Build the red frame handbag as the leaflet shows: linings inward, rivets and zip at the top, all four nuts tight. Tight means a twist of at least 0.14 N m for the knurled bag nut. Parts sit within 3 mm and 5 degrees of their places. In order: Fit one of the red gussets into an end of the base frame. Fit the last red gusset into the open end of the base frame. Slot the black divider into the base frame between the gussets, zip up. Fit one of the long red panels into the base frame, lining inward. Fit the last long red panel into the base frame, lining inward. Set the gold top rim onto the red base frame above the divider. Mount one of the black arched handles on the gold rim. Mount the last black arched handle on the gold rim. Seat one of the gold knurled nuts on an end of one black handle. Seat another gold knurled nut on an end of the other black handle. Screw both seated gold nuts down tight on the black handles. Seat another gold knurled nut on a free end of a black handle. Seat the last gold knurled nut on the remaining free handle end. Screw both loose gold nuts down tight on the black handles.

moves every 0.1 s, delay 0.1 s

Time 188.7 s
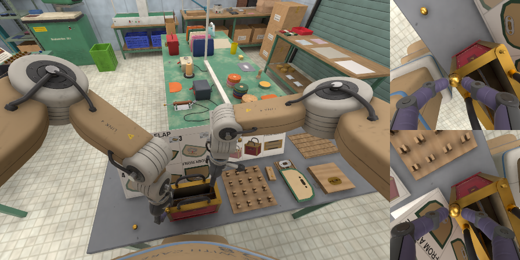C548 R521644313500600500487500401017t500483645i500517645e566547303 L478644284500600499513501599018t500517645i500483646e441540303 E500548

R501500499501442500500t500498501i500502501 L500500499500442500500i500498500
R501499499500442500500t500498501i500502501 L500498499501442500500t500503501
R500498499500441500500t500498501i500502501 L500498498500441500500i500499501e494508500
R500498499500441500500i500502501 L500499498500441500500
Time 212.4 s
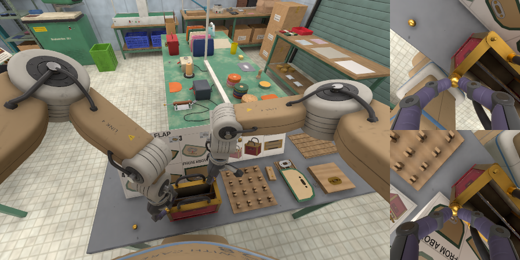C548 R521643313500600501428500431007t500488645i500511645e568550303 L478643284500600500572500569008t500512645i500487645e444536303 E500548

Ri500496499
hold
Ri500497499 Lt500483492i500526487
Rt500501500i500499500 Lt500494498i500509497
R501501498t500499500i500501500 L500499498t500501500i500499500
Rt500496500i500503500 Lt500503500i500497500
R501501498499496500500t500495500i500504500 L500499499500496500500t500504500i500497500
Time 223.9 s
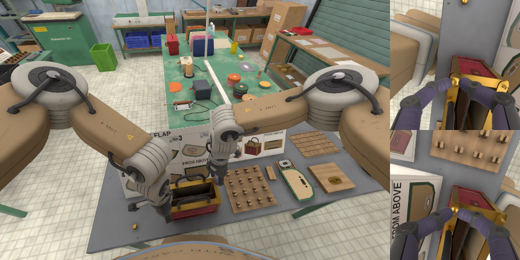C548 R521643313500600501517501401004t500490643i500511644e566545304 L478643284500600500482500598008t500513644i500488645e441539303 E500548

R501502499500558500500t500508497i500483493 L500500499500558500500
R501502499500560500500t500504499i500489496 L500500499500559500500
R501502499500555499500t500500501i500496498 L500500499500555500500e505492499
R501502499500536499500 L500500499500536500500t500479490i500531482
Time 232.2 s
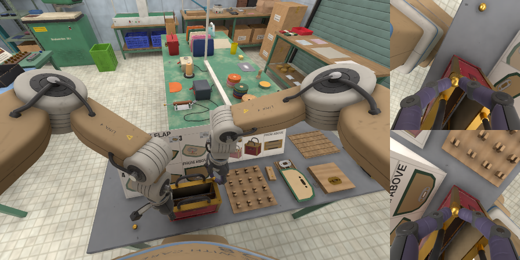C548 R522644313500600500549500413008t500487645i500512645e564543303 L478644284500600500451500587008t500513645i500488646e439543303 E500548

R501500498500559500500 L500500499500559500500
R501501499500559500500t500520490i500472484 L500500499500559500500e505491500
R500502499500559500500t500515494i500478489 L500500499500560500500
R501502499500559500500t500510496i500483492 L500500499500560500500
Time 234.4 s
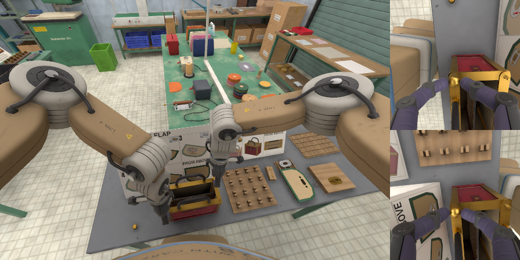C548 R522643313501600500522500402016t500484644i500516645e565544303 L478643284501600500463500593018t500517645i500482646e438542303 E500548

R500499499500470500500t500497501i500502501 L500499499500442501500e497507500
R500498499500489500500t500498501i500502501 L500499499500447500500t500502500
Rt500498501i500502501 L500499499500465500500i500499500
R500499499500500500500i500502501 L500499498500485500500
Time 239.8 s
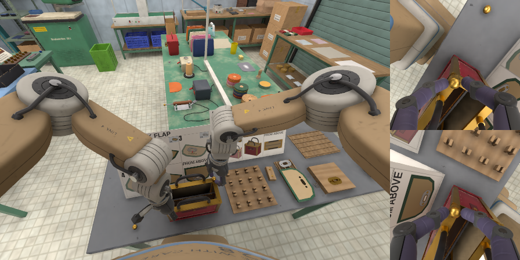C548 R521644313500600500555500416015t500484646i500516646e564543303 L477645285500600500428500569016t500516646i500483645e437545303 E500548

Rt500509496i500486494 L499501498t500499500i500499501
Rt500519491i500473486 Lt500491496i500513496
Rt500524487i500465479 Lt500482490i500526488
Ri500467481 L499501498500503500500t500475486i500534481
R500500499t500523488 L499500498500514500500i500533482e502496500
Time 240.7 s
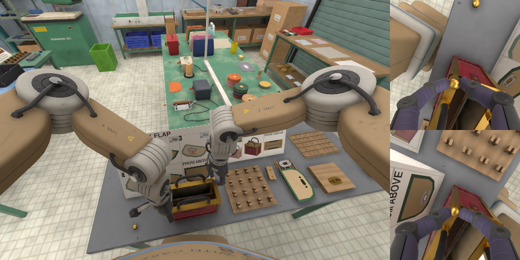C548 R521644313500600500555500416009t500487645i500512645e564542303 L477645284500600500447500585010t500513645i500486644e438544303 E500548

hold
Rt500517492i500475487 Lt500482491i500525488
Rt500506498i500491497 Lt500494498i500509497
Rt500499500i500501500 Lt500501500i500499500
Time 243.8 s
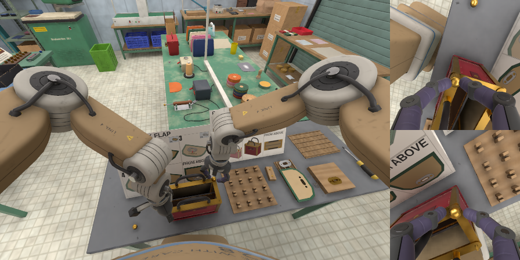C548 R521645313500600500593500464019t500481646i500517647e561539303 L478644284500600500448500585009t500514645i500488645e439543303 E500548

Rt500504500i500495500 Li500533480
Rt500504500i500500499
Rt500504500i500500499
Rt500504500
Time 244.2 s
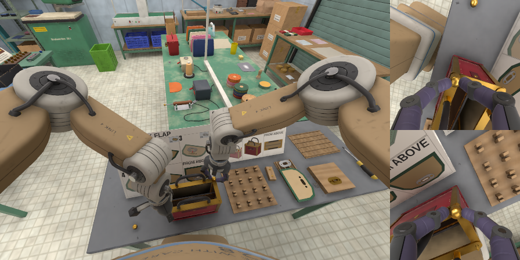C548 R521645313500600500594500465016t500485646i500518646e561539303 L478644284500600500448500585008t500513645i500488645e439543303 E500548

Rt500504500
R502502498500502499500t500504500i500500501
R502502498500515499500t500501500i500499500
R502502498500527499500t500509496i500485494
R503502499500523499500t500517492i500471486
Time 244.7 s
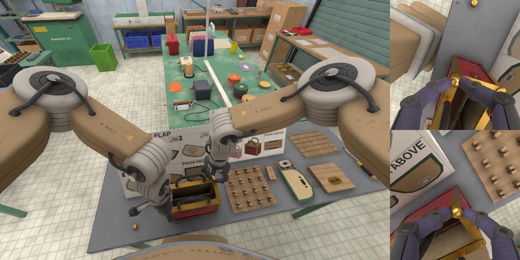C548 R521645313500600500585500448014t500487645i500517646e562540303 L478644284500600500448500585008t500513645i500488645e439543304 E500548

Rt500523487i500464479
R503501499t500522488i500466480
Rt500523488i500466481
R503501499500502499500
R503501499500508499500
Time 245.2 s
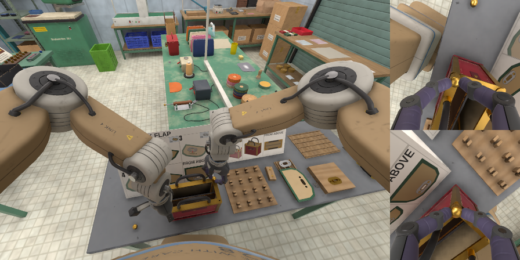C548 R521645313500600500580500440010t500488645i500515646e562541303 L478644285500600500448500585008t500513645i500488645e439543304 E500548

R503501500500513499500
R503501500500511499500
hold
hold
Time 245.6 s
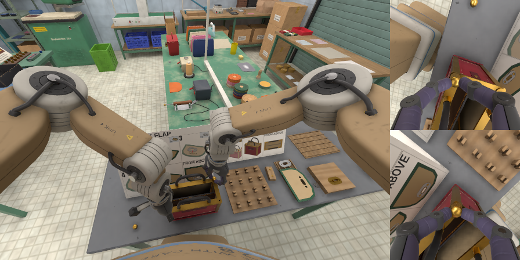C548 R521645313500600500572500431010t500488645i500515645e563542304 L478644285500600500448500585008t500513645i500488645e439543304 E500548

Rt500517492i500474487 Lt500482492i500526487
Rt500506498i500490497 Lt500494498i500509497
Rt500499500i500501500 Lt500501500i500499500
Rt500497500i500503500 Lt500503500i500497500
Rt500496500i500503500 Lt500503499i500497499
hold
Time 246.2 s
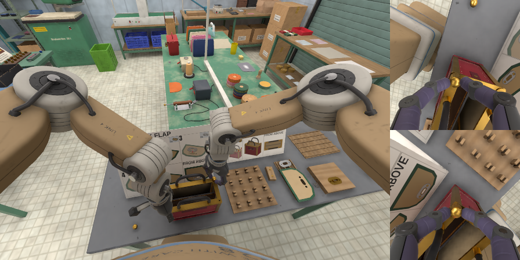C548 R521645313501600500572500430016t500485645i500517646e563542303 L478644284500600500448500585015t500516645i500485646e439543303 E500548

Lt500501500
Lt500499500
Ri500502500 Lt500500501i500499500
Lt500501501i500498501
Lt500502501i500498501
Li500498501
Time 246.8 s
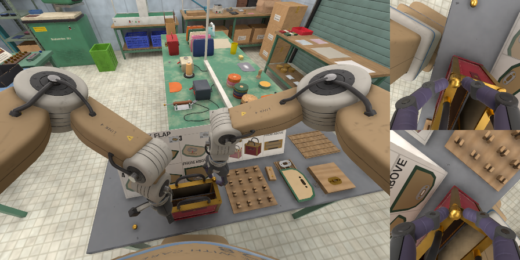C548 R521646313501600500572499430019t500483645i500519646e562542303 L478644284500600500448500585021t500519646i500481646e439543303 E500548

Lt500502500
Ri500499500
hold
Rt500502501i500497501 Lt500496500i500504500
R501497498 L500499499
R501497498500500501500t500500501i500497501 L500499500499500501500i500505500
Rt500498500i500495500 Lt500496500i500505500
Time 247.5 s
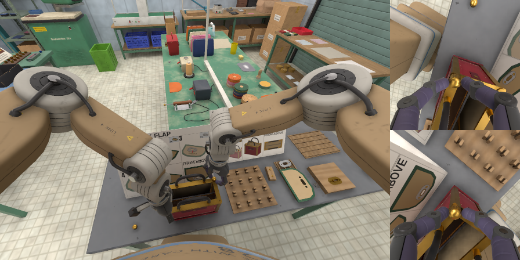C548 R522645313500600500572500430017t500483646i500517647e563542303 L478644284500600500448500585015t500516646i500484647e439543303 E500548

Ri500495500 L500499499500500500500t500496500i500499500
Ri500495500 Lt500497499i500507498
R500498499t500510497i500487495 Lt500488494i500521490
Rt500519492i500475487 Lt500479489i500533482
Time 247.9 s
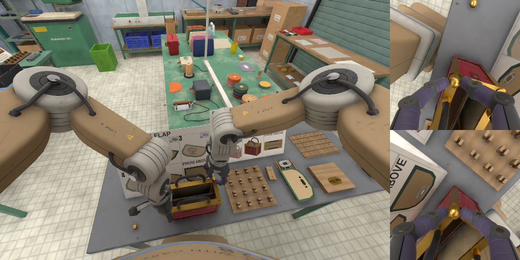C548 R522645313500600500572500430013t500483646i500513647e563542303 L477644284500600500448500585011t500514645i500486646e439543303 E500548

R500498499500502500500t500519492i500475486 Lt500477487i500536478
R500499499500514500500t500519492i500474486 Li500535479
R500498499500525500500t500520491i500473485 Lt500478488i500533480
R500498499501520500500t500522490i500470483 Li500533481
Lt500478489
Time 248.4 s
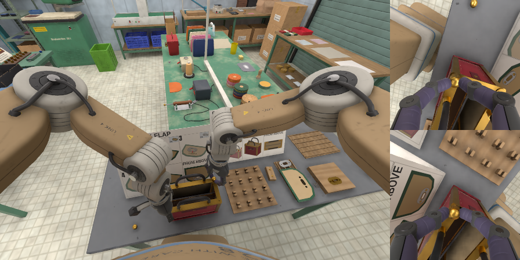C548 R522645313500600500555500416011t500485646i500512646e564544303 L477644284500600500448500585009t500513644i500488645e439543303 E500548

Rt500524488i500467480
Rt500525487i500465478
Rt500519491i500473485 Lt500483492i500526487
Rt500507497i500490496 Lt500494498i500509497
Rt500499500i500501500 Lt500501500i500499500
Rt500497500i500503500 Lt500503500i500497500
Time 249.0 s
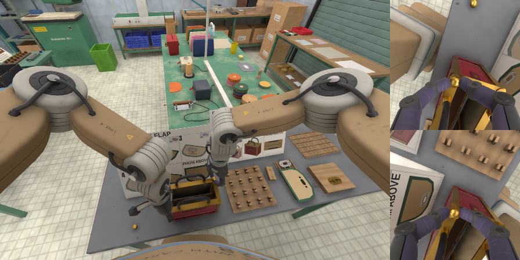C548 R522645313500600501552500415013t500484646i500514647e564544303 L477644284500600500448500585012t500514645i500486646e439543303 E500548

Rt500495500i500504500 Lt500504500i500496500
Rt500494500i500507500
Rt500496500 Lt500502500
Rt500499500i500504500 Lt500501500i500498500
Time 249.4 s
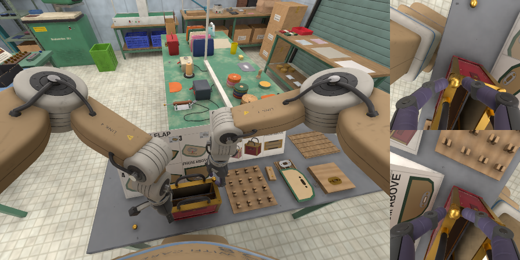C548 R522645313500600501552500415025t500478646i500520647e564543303 L477644284500600500448500585019t500518645i500482646e439543303 E500548

Ri500501500 Lt500502500i500498500
Li500498500
Lt500502501
Li500499501
Lt500501501
R500497499t500498500i500502500 L500497499t500503500i500497500
R500489499 L500488499
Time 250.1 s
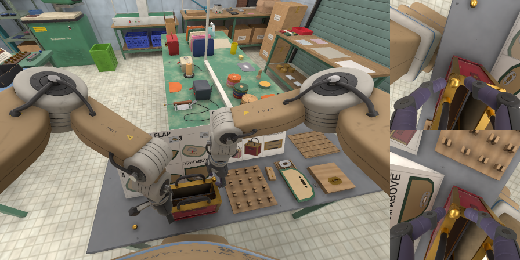C548 R522645313500600501552500415026t500478646i500521647e564543303 L477644284500600500448500585025t500521646i500479647e439543303 E500548

R500478499 L500476499
R500467499 L500464499i500499500
R500460498 L500457499
R500457498 L498453499e491460496
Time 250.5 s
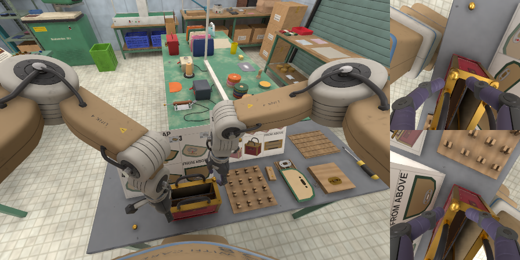C548 R522635313500600501552501415030t500476646i500523647e567535303 L477633284500600500448500585030t500524646i500477646e437533303 E500548

R501459498 L493455500
R501465499 L479463504500497501500
R500476499499500500500 L463475508499494501500
R499487500e499490498 L452485510499492500500
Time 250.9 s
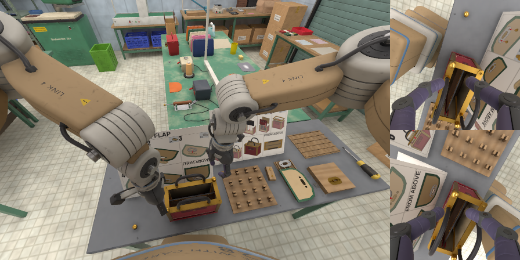C548 R522620313500600501552501415030t500476646i500523647e569526303 L471617286500600501446499584030t500524646i500477646e425520301 E500548

R499495499 L447491511500492500500
L446493511500492500500
L445492512500492501500
L447493511500492501500e446498470
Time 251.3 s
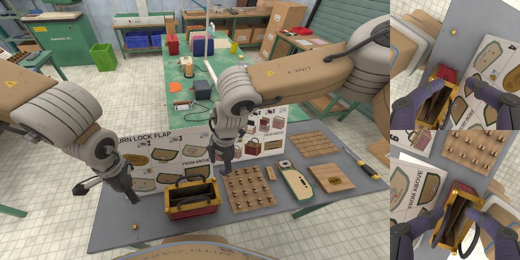C548 R522618313500600500552500415030t500476646i500523647e569525302 L450614291501600500436501577030t500524646i500477646e400519293 E500548

L446492512500492501500
L448492511500492501500
L448492511500492501500
L448493512500492501500
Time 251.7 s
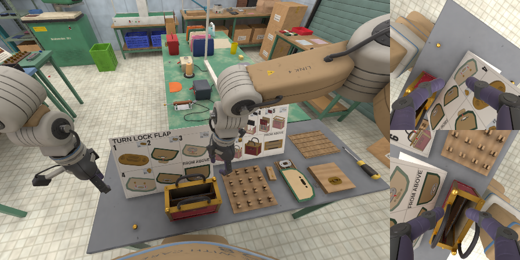C548 R522618313500600500552500415030t500476646i500523647e569524302 L428611296501600500428501569030t500524646i500477646e380520277 E500548

L446492512500492501500
L447492512501492501500
L447492512501492502500e483506475
L446492512500492502500e488503480
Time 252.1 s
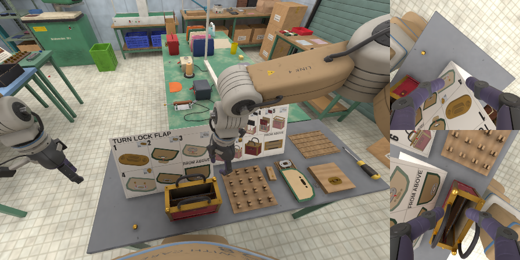C548 R522618313500600500552500415030t500476646i500523647e570525302 L405608301501600500420501561030t500524646i500477646e369524263 E500548

L447492512500492502500e493503487
L448492512501492502500e495502490
L447491513501492502500e498499495
L449491512501492502500e502496502
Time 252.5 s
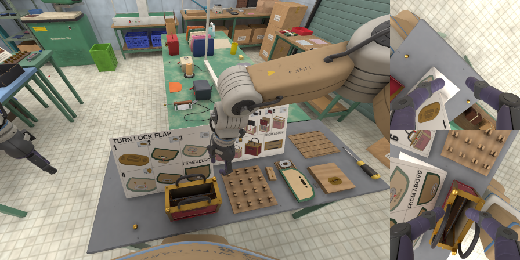C548 R522618313500600500552500415030t500476646i500523647e570525302 L383606307501600500414501551030t500524646i500477646e367525258 E500548

L453492511500492502500e504495506
L462493509500494502500
L474494507501496502500
L487496504
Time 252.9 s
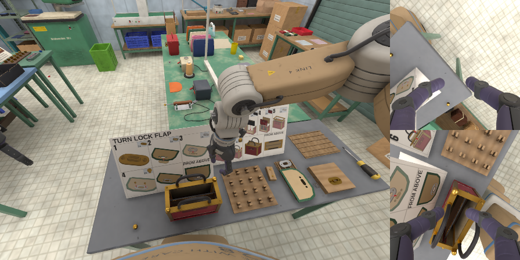C548 R522618313500600500552500415030t500476646i500523647e570525302 L365604311501600499410501543030t500524646i500477646e368524259 E500548

hold
hold
hold
hold
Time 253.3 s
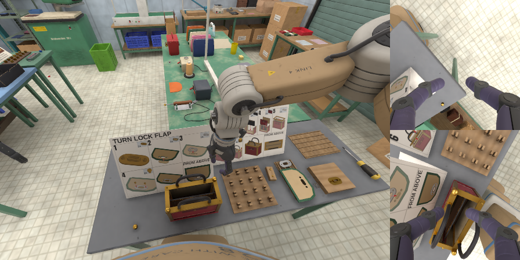C548 R522618313500600500552500415030t500476646i500523647e570525302 L363603312500600500409500542030t500524646i500477646e368524260 E500548

hold
L503497498
R502499499
hold
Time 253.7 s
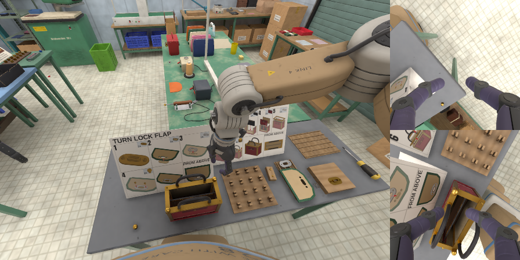C548 R522618313500600500552500415030t500476646i500523647e570525302 L363603312500600500409500542030t500524646i500477646e368524259 E500548

hold
hold
B500501497
B500502487
B500503472
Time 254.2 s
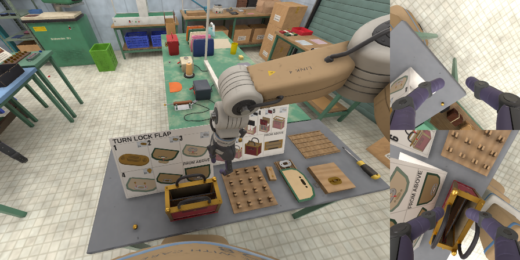C548 R522618313500600500552500415030t500476646i500523647e571525302 L363603312500600500409500542030t500524646i500477646e368524261 E500548

B501505457
B502507444
B502509434
L501499499 B501509428
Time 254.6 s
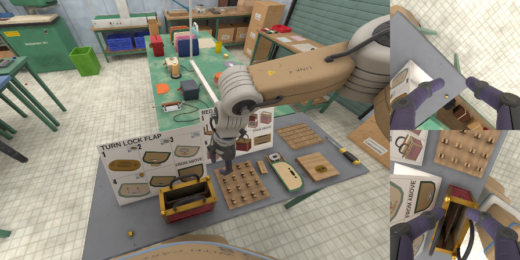C548 R522618313500600500552500415030t500476646i500523647e572525301 L363603312500600500409500542030t500524646i500477646e368524263 E500548

L501498498500500500500 B501509424
B502509425
B502509429
B502508436
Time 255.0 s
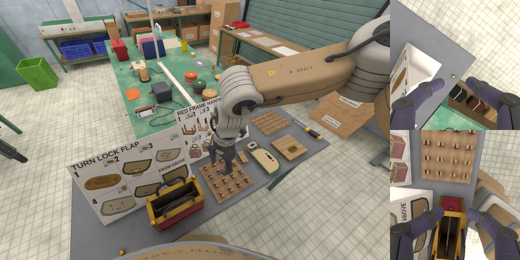C548 R523618313500600500552500415030t500476646i500523647e572525301 L363603312500600500409500542030t500524646i500477646e368524263 E500548

B501507446
B501506459
B500504473
hold
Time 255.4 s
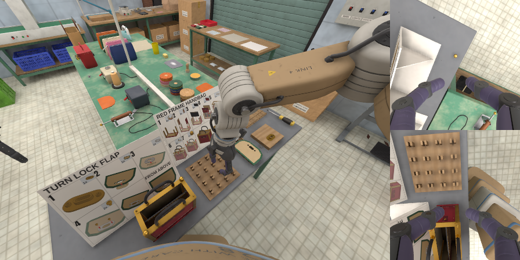C548 R522618313500600500552500415030t500476646i500523647e571525302 L363603312500600500409500542030t500524646i500477646e368524260 E500548

hold
hold
hold
L501500499 B500500500
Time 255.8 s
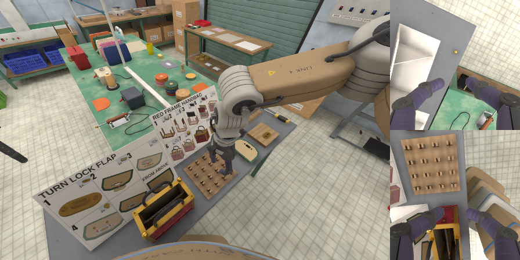C548 R522618313500600500552500415030t500476646i500523647e570525302 L363603312500600500409500542030t500524646i500477646e368524260 E500548

L501509499
L502520499
L502534499
L501544500
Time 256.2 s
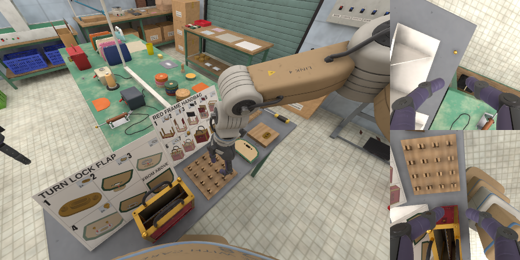C548 R522618313500600500552500415030t500476646i500523647e570525302 L363609312500600500409500542030t500524646i500477646e368527261 E500548

L501551500
L502553500e502529511
L501552501e503533512
L501553500e506532514
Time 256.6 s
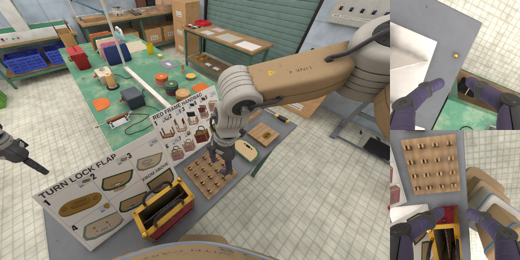C548 R522618313500600500552500415030t500476646i500523647e570524302 L363630312500600499409500542030t500524646i500477646e369537265 E500548

L501554501
L501552501
L501550500
L502548500
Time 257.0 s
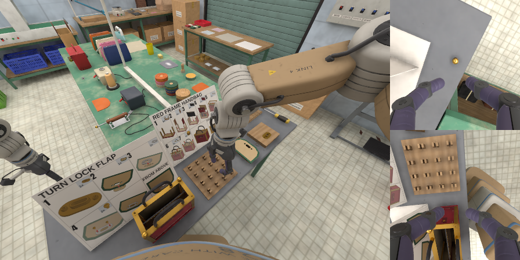C548 R522618313500600500552500415030t500476646i500523647e570524302 L363653313500600499409501542030t500524646i500477646e373550272 E500548

L502538500
L501525500
L501511500
hold
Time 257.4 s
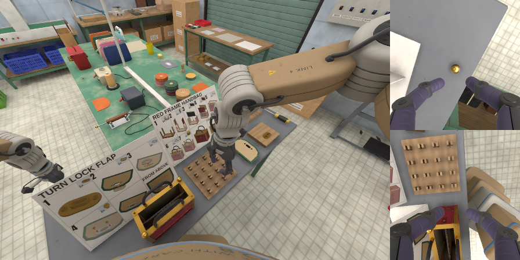C548 R522618313500600500552500415030t500476646i500523647e570524302 L363668314500600499409500542030t500524646i500477646e378559275 E500548

hold
hold
hold
L501507498
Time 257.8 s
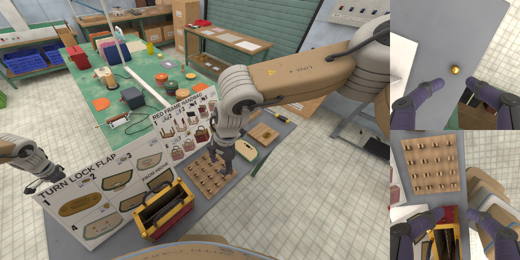C548 R522618313500600500552500415030t500476646i500523647e570524302 L363668314500600500409500542030t500524646i500477646e378559275 E500548

L500516498
L501522498
L501521499
L501517499500500500500
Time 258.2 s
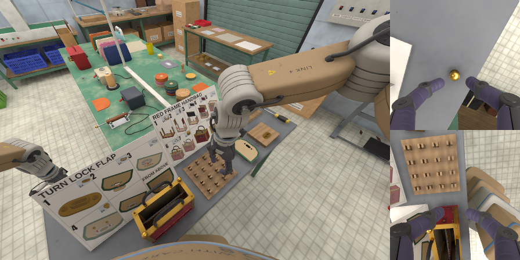C548 R522618313500600500552500415030t500476646i500523647e570524302 L363677314500600500409500542030t500524646i500477646e383567277 E500548

L501512499
L502506498
hold
hold
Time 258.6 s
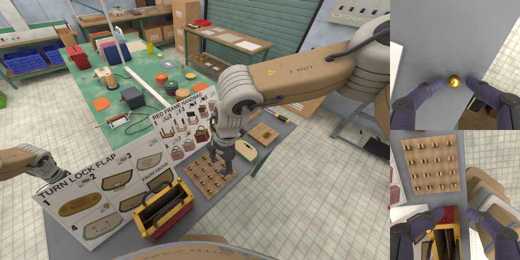C548 R522618313500600500552500415030t500476646i500523647e570524302 L363680314500600500409500542029t500524646i500478646e387571278 E500548

hold
Lt500496500i500504500
hold
Lt500496500
Lt500496500i500504500
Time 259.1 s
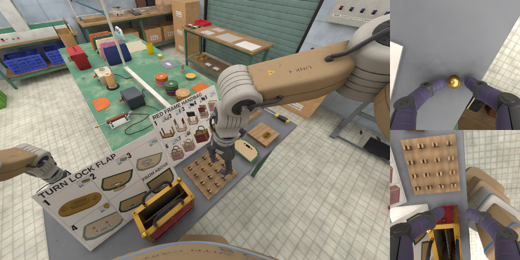C548 R522618313500600500552500415030t500476646i500523647e570524302 L363680314500600500409500542024t500521646i500481646e387571278 E500548

Lt500496500i500504500
Lt500496500i500504500
Lt500496500i500504500
Lt500496500i500504500
